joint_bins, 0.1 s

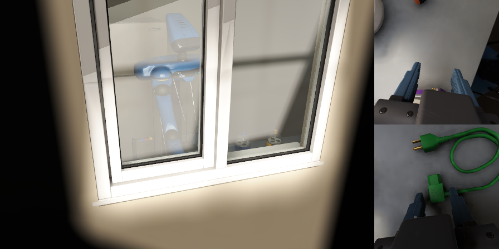R joints 22 47 43 25 -91 -93, 674 -356 28, 14 39 -91, 95 -32 0, 45. L joints -44 -9 140 18 -111 -48, 261 -52 109, 3 -44 -90, -98 18 -12, 56. Torso joints 606. Base. Camera 1797 -1334 1094, -73 57 -39, 61 79 0

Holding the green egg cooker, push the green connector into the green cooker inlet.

128 128 128 128 128 128 14 128 128 128 128 128 128 153 128 128 128 128
